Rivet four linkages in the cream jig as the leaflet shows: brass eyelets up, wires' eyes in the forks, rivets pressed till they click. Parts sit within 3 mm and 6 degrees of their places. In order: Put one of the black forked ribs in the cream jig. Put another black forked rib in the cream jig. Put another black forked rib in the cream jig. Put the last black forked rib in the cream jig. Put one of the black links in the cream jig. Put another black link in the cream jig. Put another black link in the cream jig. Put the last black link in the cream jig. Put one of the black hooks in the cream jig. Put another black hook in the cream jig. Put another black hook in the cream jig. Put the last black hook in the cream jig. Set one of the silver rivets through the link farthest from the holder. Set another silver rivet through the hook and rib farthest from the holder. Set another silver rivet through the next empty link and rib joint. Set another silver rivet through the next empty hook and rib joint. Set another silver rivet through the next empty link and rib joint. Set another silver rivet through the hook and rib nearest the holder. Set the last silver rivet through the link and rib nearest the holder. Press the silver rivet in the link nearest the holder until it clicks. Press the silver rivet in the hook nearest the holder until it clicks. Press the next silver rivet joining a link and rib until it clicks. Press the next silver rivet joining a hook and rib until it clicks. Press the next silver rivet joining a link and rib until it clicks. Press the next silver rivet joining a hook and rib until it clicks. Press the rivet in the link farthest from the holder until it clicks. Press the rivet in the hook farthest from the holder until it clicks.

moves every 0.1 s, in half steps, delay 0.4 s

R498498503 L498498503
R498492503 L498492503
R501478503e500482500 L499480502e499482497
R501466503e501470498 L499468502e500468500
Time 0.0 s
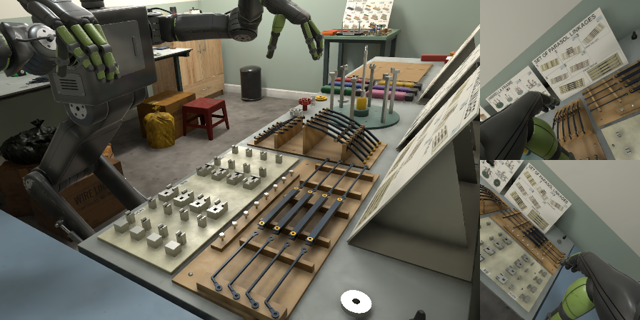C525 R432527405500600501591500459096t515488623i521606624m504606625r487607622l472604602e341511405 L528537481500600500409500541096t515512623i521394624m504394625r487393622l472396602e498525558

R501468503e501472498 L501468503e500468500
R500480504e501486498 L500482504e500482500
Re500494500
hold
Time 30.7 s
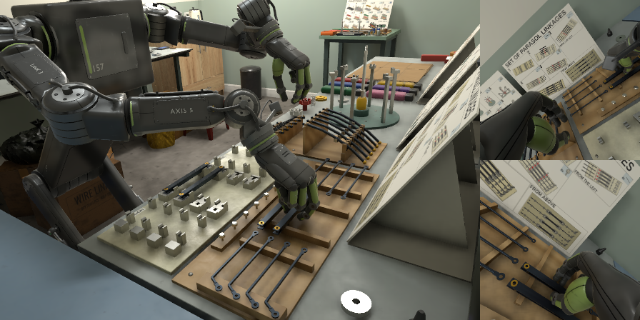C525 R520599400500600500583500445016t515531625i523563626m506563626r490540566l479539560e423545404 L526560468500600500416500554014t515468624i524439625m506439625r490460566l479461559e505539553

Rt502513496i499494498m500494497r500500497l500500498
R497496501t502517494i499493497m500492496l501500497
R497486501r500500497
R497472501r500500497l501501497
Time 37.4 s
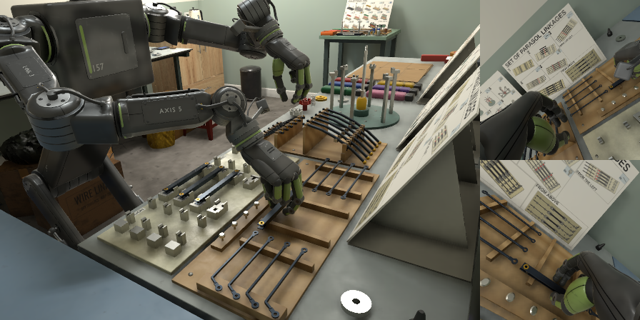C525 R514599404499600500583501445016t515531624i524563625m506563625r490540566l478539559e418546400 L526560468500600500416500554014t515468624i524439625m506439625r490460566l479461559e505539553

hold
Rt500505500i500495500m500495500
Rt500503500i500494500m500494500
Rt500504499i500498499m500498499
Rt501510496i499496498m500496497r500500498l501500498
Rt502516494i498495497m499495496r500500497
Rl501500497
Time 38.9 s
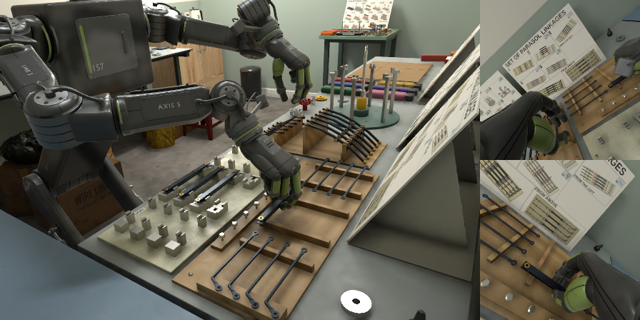C525 R513595405499600500583500445007t515536624i524557625m506557625r490540561l479539555e418544399 L526560468500600500416500554014t515468624i524439625m506439625r490460566l479461559e505539553

R432512548r499501498l500501498
R457522530
R477520514
R491510507
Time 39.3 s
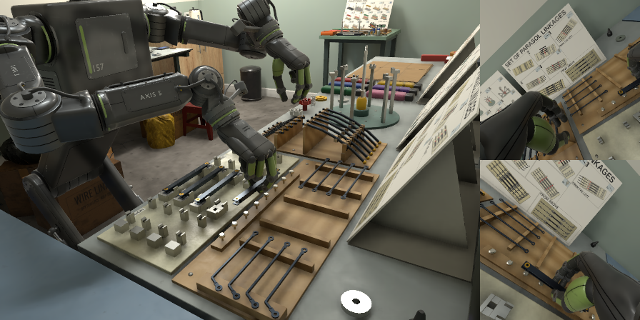C525 R501590413500600500583500445007t515536624i523558625m506557625r491541558l479540553e410544394 L526560468500600500416500554014t515468624i524439625m506439625r490460566l479461559e505539553

Rr500502499
hold
hold
R497506501500496500500
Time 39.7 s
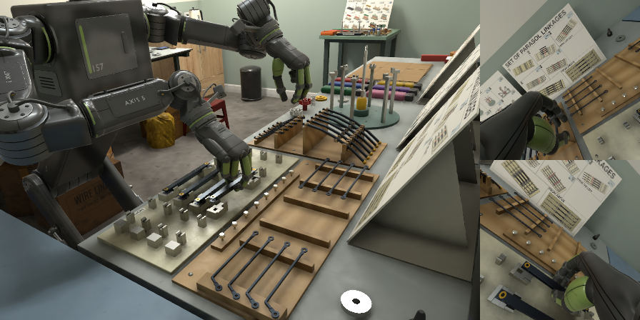C525 R490594420500600500583500445007t515536624i523558625m506557625r490542556l478541551e405548392 L526560468500600500416500554014t515468624i524439625m506439625r490460566l479461559e505539553

R499516502502494501500
R500518500
R499516502
Rt500514496m500494498l500501500
R500502504
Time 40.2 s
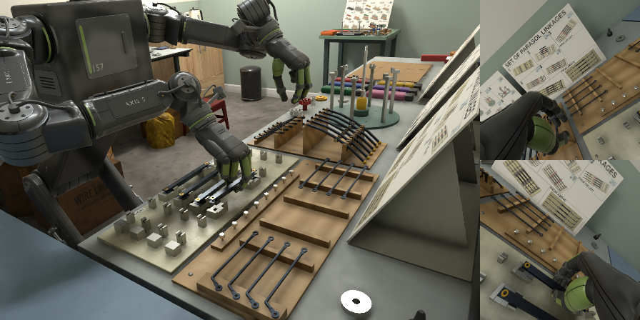C525 R490595421499600500584501446007t515536624i523558625m506557625r490543556l478541551e405548392 L526560468500600500416500554014t515468624i524439625m506439625r490460566l479461559e505539553

hold
hold
hold
Rt500507498i500496499m500497499
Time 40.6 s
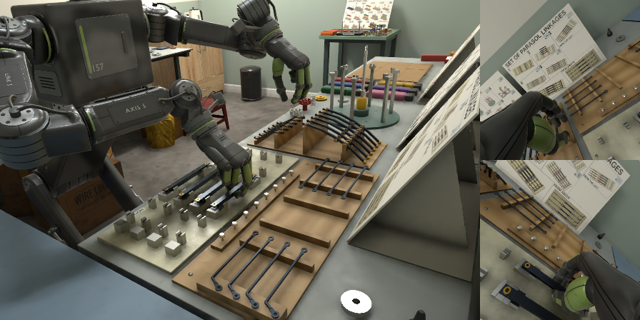C525 R491598421499600501585501447006t515536624i523558625m506557625r490543556l478541551e405550393 L526560468500600500416500554014t515468624i524439625m506439625r490460566l479461559e505539553

Rt500499500i500499500m500499500
Rt500498500i500502500m500502500
Rt500496500i499504500m500504500
Rt500497500i500505500m500504500
Ri500503500m500503500
Rr500499502l500500502
Rt501499500r500498506l501498505
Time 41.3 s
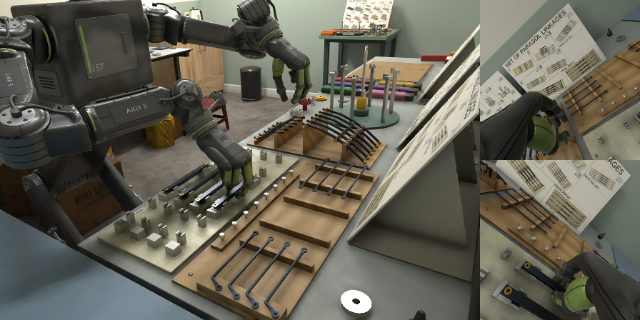C525 R491599421499600501585501447009t514534625i523558626m506558626r490543555l478542551e405550393 L526560468500600500416500554014t515468624i524439625m506439625r490460566l479461559e505539553

R498490499r500498504l501497506 L503502495
R498478499t501500500r500498506l500499503e503484495 L511510486498500499500
R501470494498500499500r500499505l500500502 L522520471
R505466484i501500500r500499505l500500502 L533530457498500496500
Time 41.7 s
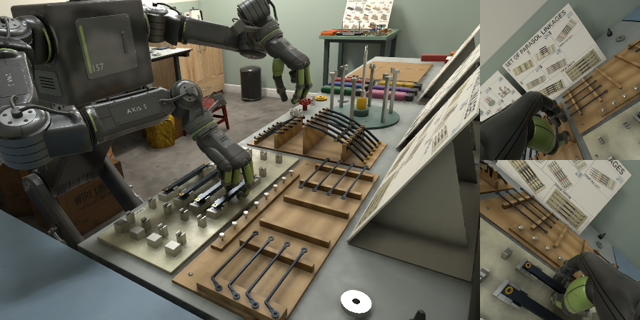C525 R491599421499600501585502447016t514531625i523563626m506562626r490543556l478542551e405550393 L526560468500600500416500554014t515468624i524439625m506439625r490460566l479461559e505539553

R511468462499500497500r500500502 L544540445498500496500
R518476434r500500501 L551546437498500496500
R524486417499500497500r500500501l501500501 L552548436498500496500
R525492410498502496500 L552548436496500495500
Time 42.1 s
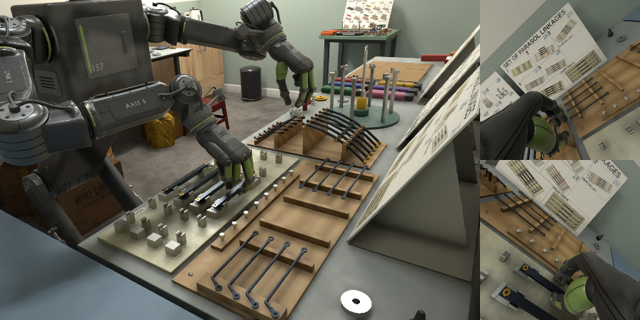C525 R491595421499600500585501447017t515531625i523563626m506562626r490540563l478540556e405548392 L528563465500600499416501554014t515468624i524439625m506439625r490460566l479461559e505540551

R525496410498502496500 L552548436496500495500
R526498409498500496500l500499501e500488496 L552548436496500495500
R528496410498500496500e505486499 L550546439497500493500
R528496410498502496500e512488503 L547546444
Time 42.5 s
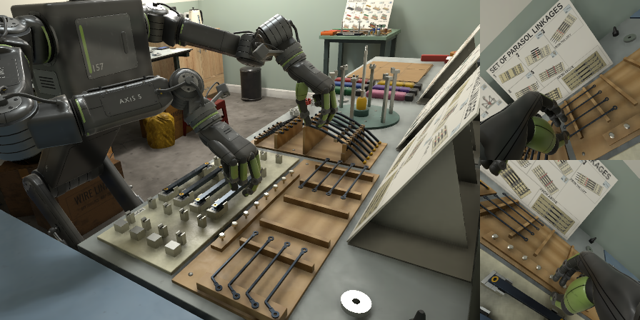C525 R495590408500600500585499447016t515531625i524563626m506562626r490540566l478540558e403544390 L540573451502600498416503554014t515468624i524439625m506439626r490460566l479461559e503543539

R528498410498502496500 L536540459496500495500
R528498410496500495500 L522534476
R528498414496500495500 L511522490498500496500
R524502424498502496500
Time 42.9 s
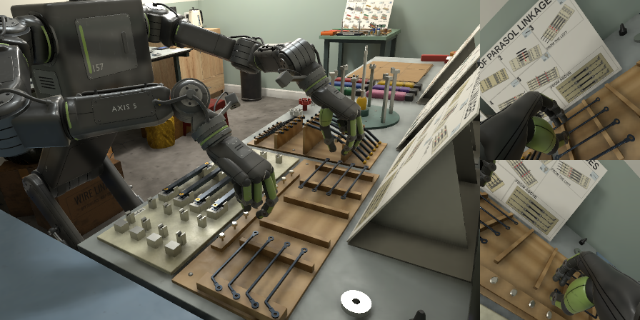C525 R501590387503600498584497446016t515531625i524563626m506562626r490540566l479539559e403542388 L551584437505600497416506554014t515468624i524439625m506439626r490460566l479461559e500544524

R520508440498502496500
R513514463 L498498503
R506512482
hold
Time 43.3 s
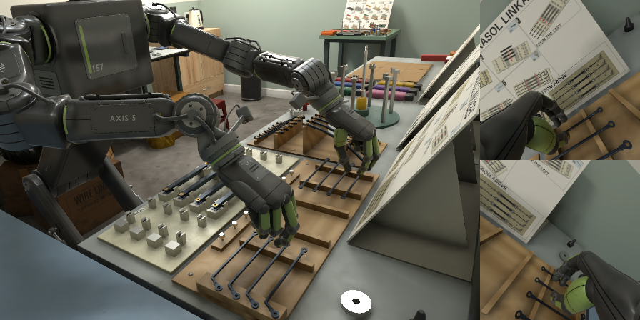C525 R508590367505600497584494446016t515531625i524563626m506562626r490540566l478539560e408540391 L557592430507600495416508554014t515468624i524439625m506439626r490460566l479461559e495544513

R499498502
hold
hold
hold
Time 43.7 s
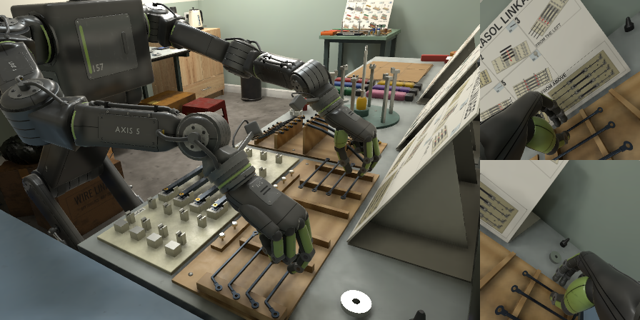C525 R511593357507600496583492445016t515531625i524563626m506562626r490540566l478539560e414540394 L557592430508600495416509554014t515468624i524439625m506439626r490460566l479461559e495544514

hold
R499496506 L500496504
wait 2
L498498503
hold
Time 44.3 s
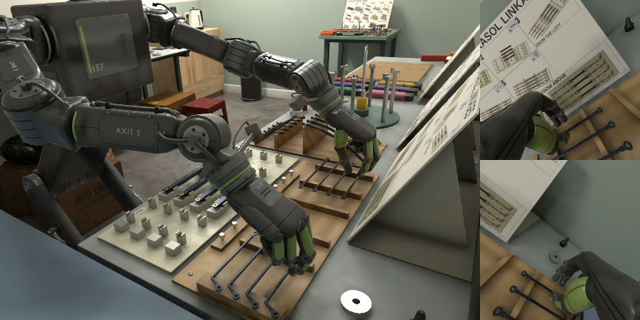C525 R511594357507600496583492445016t515531625i524563626m506562626r490540566l478539560e414540395 L557592430508600495416509554014t515468624i524439625m506439626r490460566l479461559e495544513

L498500503
L500514504
L500526504
L499526502
L499518502
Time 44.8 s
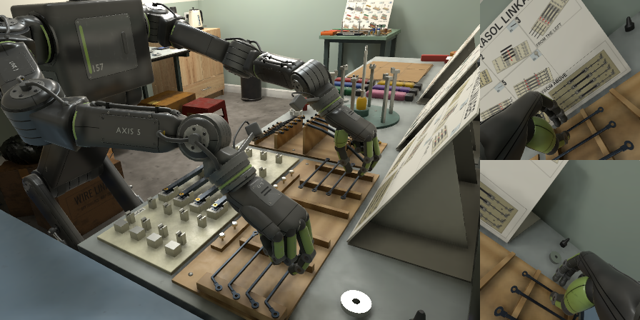C525 R511593358507600496583492445016t515531625i524563626m506562626r490540566l478539560e414540394 L558592431508600495416509554014t515468624i524439625m506439626r490460566l479461559e495544514

L498508503
hold
L498498503
hold
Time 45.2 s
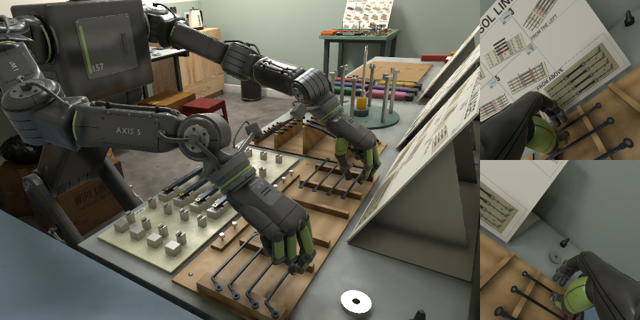C525 R511593358507600496583492445016t515531625i524563626m506562626r490540566l478539560e414540394 L558597431507600495416509554014t515468624i524439625m506439626r490460566l479461559e494546513

Lt500495500i500505500m500505500
hold
Lt500495500i500505500m500506500
Lt500496500i500506500m500506500
Lt500496500i500506500m500506500
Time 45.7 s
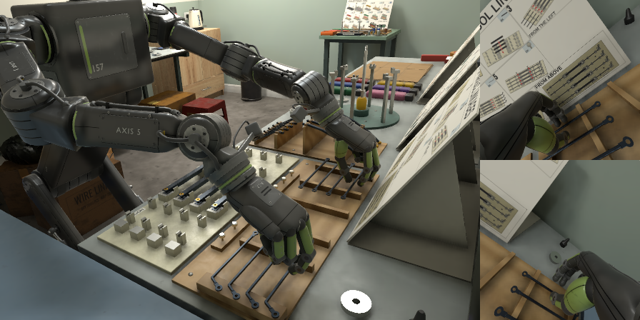C525 R511593358507600496583492445016t515531625i524563626m506562626r490540566l478539560e414540394 L558598431508600495416509554014t515468624i524439625m506439626r490460566l479461559e494546513

Lt500499500i500504500m500502500
Lt500495498i499502498m500502498r500500499
Lt501489496i498503498m500503497r500500497l500500498
L498496503t502485494i498504497m500505496
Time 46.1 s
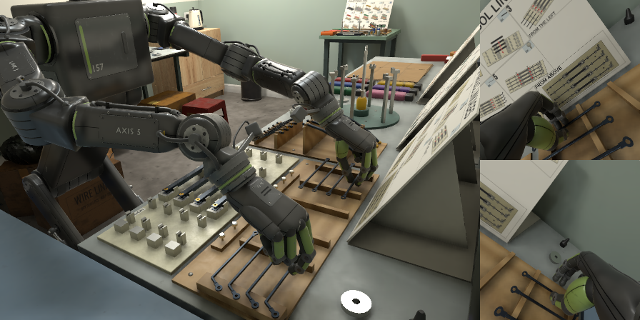C525 R511593358507600496583492445016t515531625i524563626m506562626r490540566l478539560e414540394 L558598431508600495416509554002t515463625i524445626m506446626r490460566l479461559e494546513

L498484503t502487495i499505498r500500497l501500497
L495472504t501488496i499507498m500506497r500500497
L485462510r500500497l501500498
L472460520r500500497l500500498e521496538
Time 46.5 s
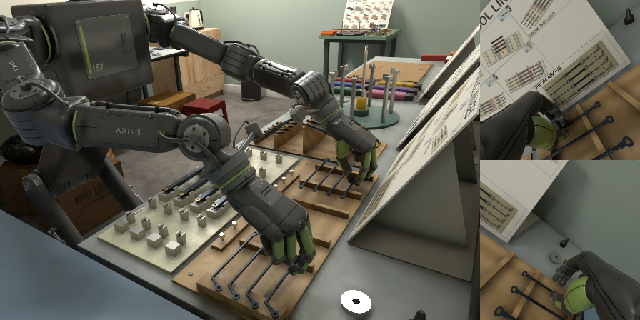C525 R511593358507600496583492445016t515531625i524563626m506562626r490540566l478539560e414540394 L558598431508600495416509554000t515461624i523446625m506446625r490460565l479461558e494546513

L449470535
L426480549r500500497l500500498
L414492558502500501500
L410496561r500499497l500499498
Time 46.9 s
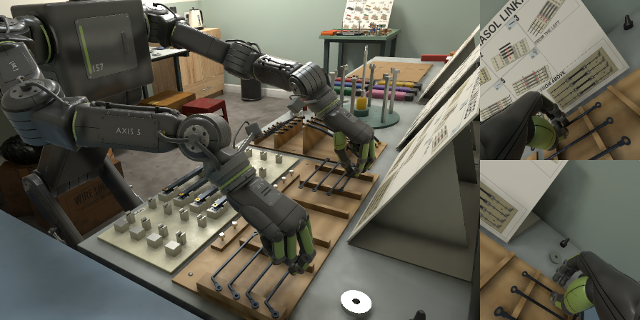C525 R511593358507600496583492445016t515531625i524563626m506562626r490540566l478539560e414540394 L556592432508600495416509554000t515461624i524446626m507446625r490460562l479460556e496546515

L409498560e502520567
L406498560e500516563
R498498503 L406498560r500499499l500499499e497516556
L407500559e495516548
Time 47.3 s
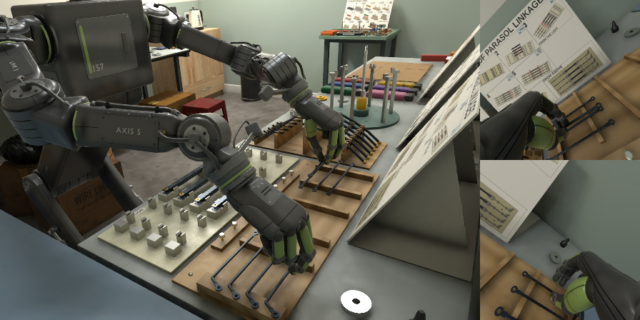C525 R511593358507600496583492445016t515531625i524563626m506562626r490540566l478539560e414540394 L540589442508600495416510554000t515461624i524447626m507447625r490460559l479460553e500550532

L407500559e492516544
L407500559r499499499l500499499e490516541
L409498560e489514533
L409500560e490514529
